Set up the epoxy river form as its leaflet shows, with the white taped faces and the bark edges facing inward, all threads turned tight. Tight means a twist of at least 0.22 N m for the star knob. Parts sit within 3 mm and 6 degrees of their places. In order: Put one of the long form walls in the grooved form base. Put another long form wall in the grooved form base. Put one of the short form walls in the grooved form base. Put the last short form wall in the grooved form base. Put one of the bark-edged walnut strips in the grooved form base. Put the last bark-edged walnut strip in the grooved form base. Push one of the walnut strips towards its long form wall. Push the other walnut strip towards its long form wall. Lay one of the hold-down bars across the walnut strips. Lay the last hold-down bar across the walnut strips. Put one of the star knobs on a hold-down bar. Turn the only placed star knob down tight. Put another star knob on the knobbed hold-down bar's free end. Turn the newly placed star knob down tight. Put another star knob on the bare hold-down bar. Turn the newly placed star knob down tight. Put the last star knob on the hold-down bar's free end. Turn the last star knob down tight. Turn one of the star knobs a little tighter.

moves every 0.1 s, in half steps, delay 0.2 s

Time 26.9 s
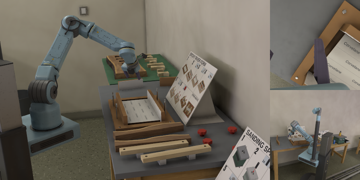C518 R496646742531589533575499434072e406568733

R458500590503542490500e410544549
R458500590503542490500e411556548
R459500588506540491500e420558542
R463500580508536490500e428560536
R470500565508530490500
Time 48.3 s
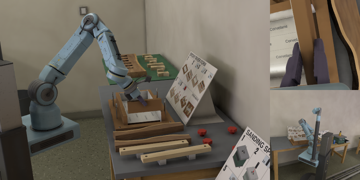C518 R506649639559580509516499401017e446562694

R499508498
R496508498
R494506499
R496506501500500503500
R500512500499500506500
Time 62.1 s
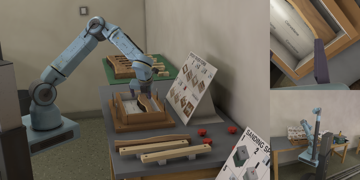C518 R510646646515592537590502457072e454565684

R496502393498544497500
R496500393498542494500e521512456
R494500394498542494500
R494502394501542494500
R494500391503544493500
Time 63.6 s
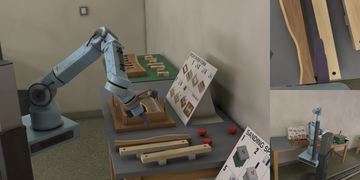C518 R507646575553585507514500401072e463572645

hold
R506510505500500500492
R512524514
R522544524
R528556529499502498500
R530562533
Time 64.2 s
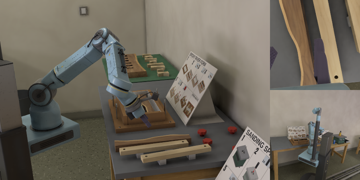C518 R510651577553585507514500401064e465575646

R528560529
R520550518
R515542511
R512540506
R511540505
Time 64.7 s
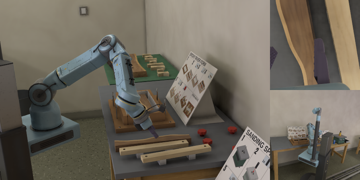C518 R516666584553584506513499401064e471583650

R510534503
R507524503
R503514500
hold
R500500500
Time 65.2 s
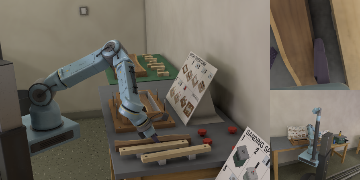C518 R518674585553584507513499401064e473589649

R500498500500500500460
R500500500500500500460
R500500500500500500460
R500500500500500500460
R500500500500500500490
R500500500500500500490
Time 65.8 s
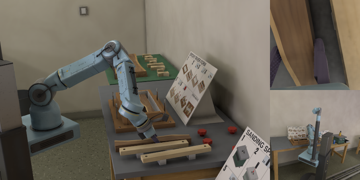C518 R518674585553584507513499401052e473589649

R500500500500500500490
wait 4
R500484500e498496504
R500466500e493484507
R500436500e482464510
R500412500e474450511
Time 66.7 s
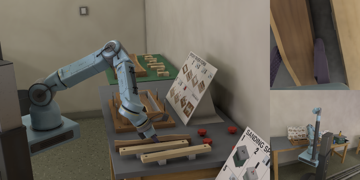C518 R518672585553584507513499401051e473587650

R497400507502502499500e467442519
R494404516502508499500
R484424540500520500500
R476448566500532500500
R473474580500540500500
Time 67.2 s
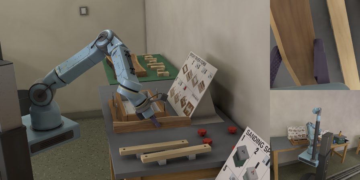C518 R517648587554584504508500400051e464572659

R470492582500542500500
R468500583500542500500e464492616
R467502585501542502500e461500615
R468502586501542502500e453504611
R467500585500542500500e448508607
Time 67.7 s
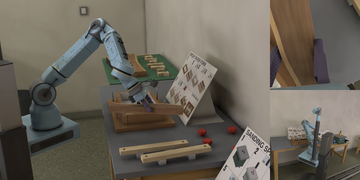C518 R509643609552584483470499405051e453567689

R467500585500542500500e446516607
R467500585501542502500e443524604
R467500582501540502500e443534599
R468500579500538500500e446546597
R469500578498538501500e451566598
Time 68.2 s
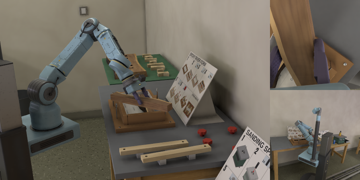C518 R500643632542584465435500424051e438572718

R469500578498538501500e451574591
R468500579498540501500e449572580
R468498579501540502500e448566568
R467500582501540502500e448562558
R465504586498540501500e449558548
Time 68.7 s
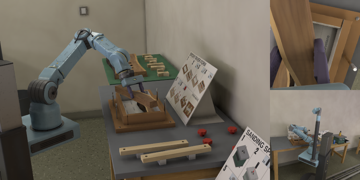C518 R491643654526583451412500453051e424590741

R470516575498536501500
R479538557500528503500
R489548532501516502500
R495544513501506502500
R498528504
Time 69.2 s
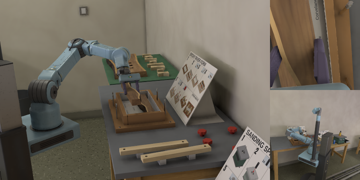C518 R483649673510583445402500483051e414603751

hold
hold
hold
R500502497498500497500
R500504497495500496500
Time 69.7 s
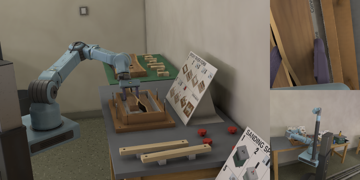C518 R482654674508583445401499484051e414605751

R500508500
R500510500
R500508503
R499504506
R499506506502498499500
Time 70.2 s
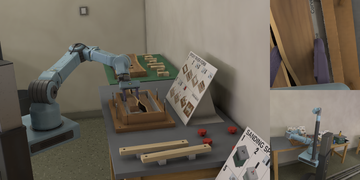C518 R483656673510582443401500484051e414608752

R500512500
R500520497504500499500
R500528497
R500534500503500500500
R500534503
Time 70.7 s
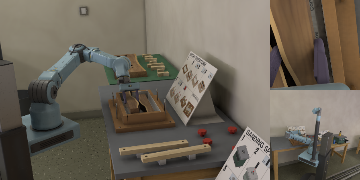C518 R483660673510583445401501483051e415609752

R500526500
R500518500
R500512500
R500508500
hold
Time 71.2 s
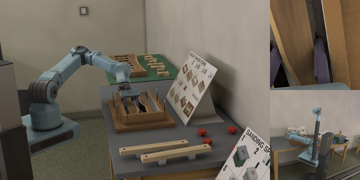C518 R483668674510583446401501483051e416612753

hold
R500504500500500500510
R500504500500500500504
hold
hold
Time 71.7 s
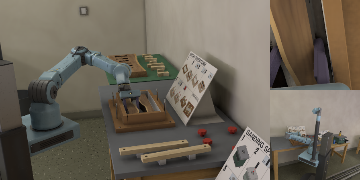C518 R483668674510583446401501483057e416612753

R498496501
R497492500
R497482500e496498501
R497470500
R504464502500498500500
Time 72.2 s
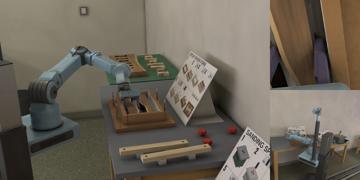C518 R482666673510583446401501483055e415612753

R511466505500496500500
R526478513500488500500
R549492524500476500500
R561502531500470500461
R560506529500470500500
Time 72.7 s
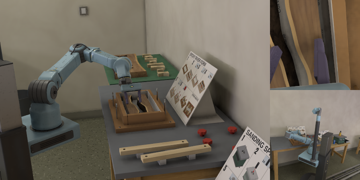C518 R488659677515583447404501473055e415607752

R542506522500478500500
R520504511
hold
hold
R500500500500500500484
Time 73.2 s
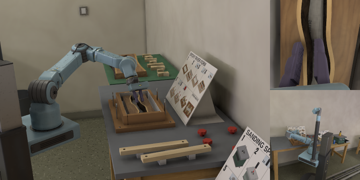C518 R497661681523583450409500459016e418607751

hold
hold
hold
hold
hold
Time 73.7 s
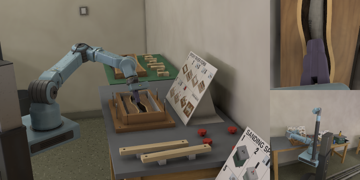C518 R497661681523583450409500459000e418607751

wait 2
R500512500
R500522500
R503526500498500501500
R507524500
R516516501
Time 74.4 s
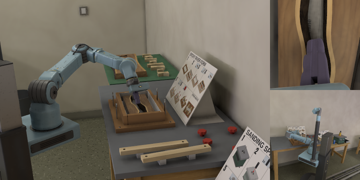C518 R497664681523583450409500459000e419610751

R521506502e515510497
R522500504e515510497
R521500505
R512500504
R503500500
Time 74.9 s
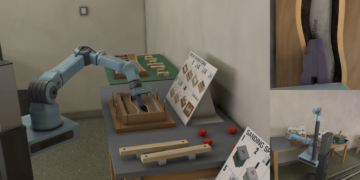C518 R502667682522583449409499459000e422612750

R494500499
R486500498
R475500496
R468500496
R465500495
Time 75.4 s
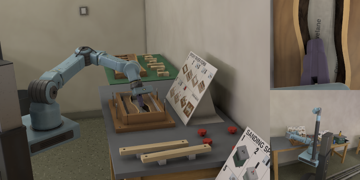C518 R501667682523583449409500459000e421612751

R467500494
R472500495
R478500496
hold
hold
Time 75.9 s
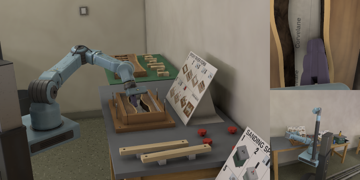C518 R492666681523583449409500459000e415610753

hold
R503492500
R508478501
R508448501
R503424498500498500540e493460490
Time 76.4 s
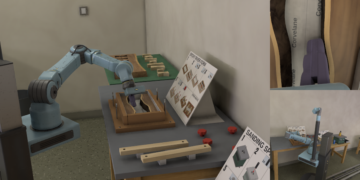C518 R492664680523583449409500459000e415609752

R498414487503492500540e494448485
R502418474505484504540e500430473
R503452452506472508540e514414458
R504486436507460507540
R502502430509456506540
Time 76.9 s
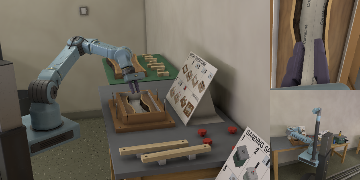C518 R493645675526585455415498447030e415592746

R502504433506456505527
R503502432505456504500
R503502434506456501500e530402396
R502502433504456499500e522388367
R502500437503458498500e518408370
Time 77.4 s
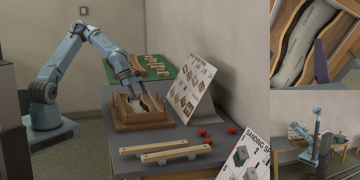C518 R494646656537589474443499418072e425568724

R503500439502458496500e519432381
R503500439501458494500e522452389
R503500434500456493500
R503500432499454491500
R503500427498454490500
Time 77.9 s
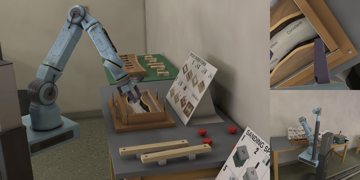C518 R495646638547588492480502402072e431550692

R503500424496452488500
R501500438496462488500
R502500457498474490500
R501500480499486496500
hold
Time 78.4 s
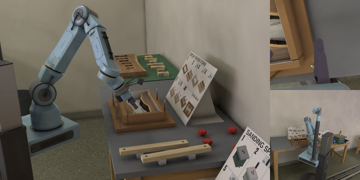C518 R496646621555583509517499401072e440551672

hold
hold
B497496500
B492488500
B485478500
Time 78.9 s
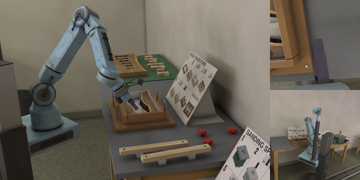C518 R496646620555583510519499402072e441551671

B478468500
B473459500
B469453499
B466450499
B465448500
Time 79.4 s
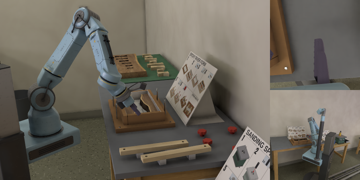C518 R499647598555583510519499402072e444551649

B465448500
B467451500
B471456499
B476465499
B482474500
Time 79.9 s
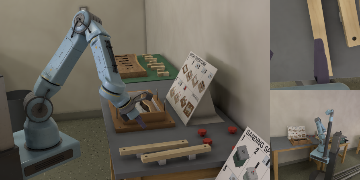C518 R504647565555583510519500402072e449551616

B489483500
hold
hold
hold
hold
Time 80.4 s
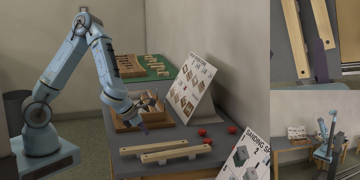C518 R505646556555583510519500402072e451551606

hold
hold
R504512509500500500472
R512528521
R521550537
R525566546
